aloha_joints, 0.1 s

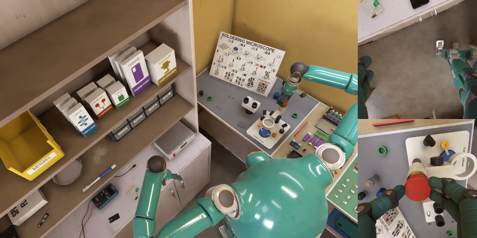R joints 107 88 -87 109 -71 87 112, 420 -319 220, 0 1 -100, -36 93 1, 32, tips 0 -26 145, 12 24 147, -12 24 146. L joints 116 131 -97 138 -73 93 -61, 223 421 204, 0 0 -100, 0 -100 0, 126, tips 0 75 145, 12 -74 147, -12 -74 147. Torso joints 478. Base. Camera -198 390 1350, 54 -11 -84, -33 -94 -9
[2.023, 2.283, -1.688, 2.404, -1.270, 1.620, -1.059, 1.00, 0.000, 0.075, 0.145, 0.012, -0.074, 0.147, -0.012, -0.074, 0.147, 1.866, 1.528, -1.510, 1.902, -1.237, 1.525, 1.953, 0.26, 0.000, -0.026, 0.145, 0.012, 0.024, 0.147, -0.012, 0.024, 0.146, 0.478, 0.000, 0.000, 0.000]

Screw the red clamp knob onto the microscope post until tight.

[2.023, 2.284, -1.688, 2.404, -1.270, 1.620, -1.060, 1.00, 0.000, 0.075, 0.145, 0.012, -0.074, 0.147, -0.012, -0.074, 0.147, 1.866, 1.526, -1.511, 1.899, -1.238, 1.524, 2.012, 0.14, 0.000, 0.000, 0.135, 0.012, 0.002, 0.139, -0.012, 0.003, 0.139, 0.478, 0.000, 0.000, 0.000]
